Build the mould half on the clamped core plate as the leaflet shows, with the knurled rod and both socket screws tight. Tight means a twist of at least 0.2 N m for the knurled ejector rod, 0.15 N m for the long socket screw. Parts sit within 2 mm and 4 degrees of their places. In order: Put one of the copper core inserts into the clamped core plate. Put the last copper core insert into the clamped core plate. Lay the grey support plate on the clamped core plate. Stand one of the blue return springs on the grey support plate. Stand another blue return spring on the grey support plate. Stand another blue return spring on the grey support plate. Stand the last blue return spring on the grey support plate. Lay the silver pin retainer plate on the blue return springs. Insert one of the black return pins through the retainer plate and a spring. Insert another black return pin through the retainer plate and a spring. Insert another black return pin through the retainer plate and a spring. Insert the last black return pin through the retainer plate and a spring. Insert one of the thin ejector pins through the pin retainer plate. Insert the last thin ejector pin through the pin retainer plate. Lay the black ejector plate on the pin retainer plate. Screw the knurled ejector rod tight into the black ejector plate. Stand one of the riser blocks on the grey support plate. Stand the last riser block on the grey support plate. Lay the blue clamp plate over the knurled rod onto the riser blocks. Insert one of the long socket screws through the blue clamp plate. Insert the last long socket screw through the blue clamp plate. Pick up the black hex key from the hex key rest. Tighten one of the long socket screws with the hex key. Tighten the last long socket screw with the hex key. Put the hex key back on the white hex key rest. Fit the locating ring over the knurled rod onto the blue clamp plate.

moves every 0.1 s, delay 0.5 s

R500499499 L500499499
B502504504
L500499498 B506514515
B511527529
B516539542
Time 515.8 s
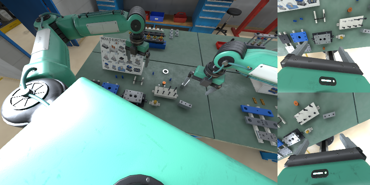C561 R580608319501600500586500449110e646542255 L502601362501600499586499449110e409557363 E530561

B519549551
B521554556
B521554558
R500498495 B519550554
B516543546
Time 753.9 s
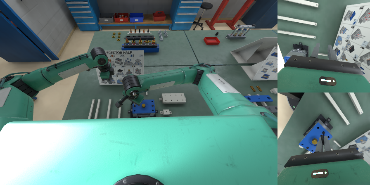C561 R496639312502600503417500556006e585595332 L453638354501600501499499600030e373586306 E498561

R501495499500455500500
R501497499500447500500
R502498499500446500500e504475508
R502499499500445500500
R501498499500446500500
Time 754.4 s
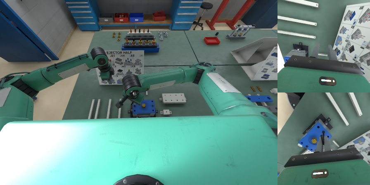C561 R496638312501600504412499548006e585593332 L453638354501600501499499600030e373586306 E498561

R501498499501446500500
R502498499501445500500
R502499499500446500500
R501499499500446500500
R500499499500445500500
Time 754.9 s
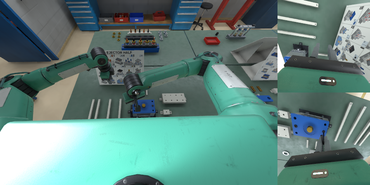C561 R496637312499600504412500452006e586582336 L453637354501600501499499600030e373586306 E498561

R500498499500445500500e498480504
R501498499501446500500
R501498499501446500500
R501499499500445499500
R501499500500445499500
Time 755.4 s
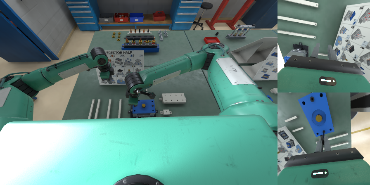C561 R497636312497600501497501400006e586572338 L453637354501600501499499600030e373586306 E498561

R500499499500446500500
R500498499500446500500
R500498499500446500500
R501499499501445500500e494485502
R501499499501445500500
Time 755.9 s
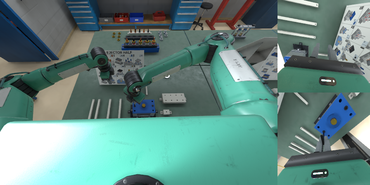C561 R496636312498600499585501447006e584563340 L453637354501600501499499600030e373586306 E498561

R500498498500446499500
R500498498500446499500
R501499499501446500500
R501499499500446500500
R501499498500449500500e495490500
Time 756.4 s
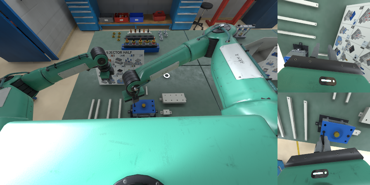C561 R496635312501600499589500546006e581556341 L453637354501600501500499600030e373586306 E498561

R501499498500468500500
hold
hold
hold
R502500499501502501500
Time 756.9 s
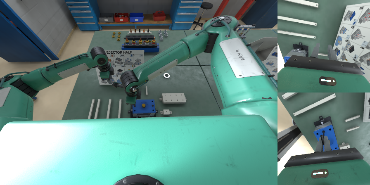C561 R496635312503600500507499600006e577550342 L453637354501600501499499600030e373586306 E498561

R502502499501505501500
R502504499500507500500
R501505499
R501505499500502500500
R501504499500503500500
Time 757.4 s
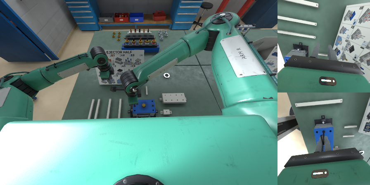C561 R496634312503600501489499599006e576548342 L453637354501600501499499600030e373586306 E498561

R501502499500505500500
R501502499500506501500
R502502499500514501500
R502501499500533500500
R501500500500549500500
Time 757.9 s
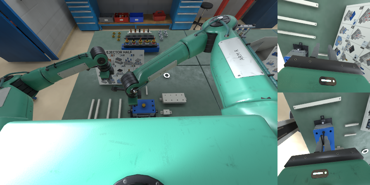C561 R496637312503600501497499600006e576550342 L453637354501600501499499600030e373586306 E498561

R501500500499555500500
R501500500499557500500
R502500499500556501500e509511498
R502500499500556501500
R501500499499556500500
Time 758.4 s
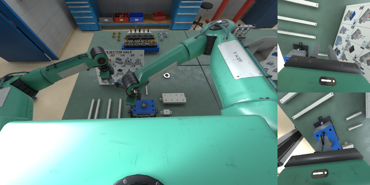C561 R496638312502600500535499594006e577553342 L453637354501600501499499600030e373586306 E498561

R501500499499556500500
R501500499499557501500
R501500499500557501500e509513497
R501499499500556501500
R501499499499556501500
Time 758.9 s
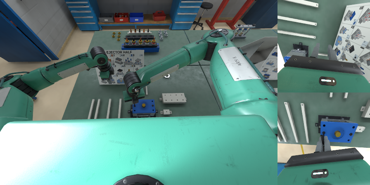C561 R496638312499600498599501514006e582560341 L453637354501600501499499600030e373586306 E498561

R501499499499557500500
R500500499500557500500
R500500499500556501500
R500500499500556501500e503516496
R500500499500557501500
